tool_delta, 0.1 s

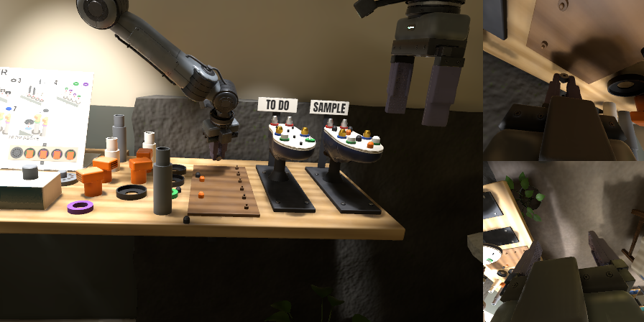R 245 60 521, 0 100 0, 8 0 -100, 94. L -55 297 1106, -7 90 43, -88 14 -45, 17. Base. Camera 345, 2 27 96, 100 -6 0

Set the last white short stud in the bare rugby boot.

R500500500 L508503495504485510493 B500500500
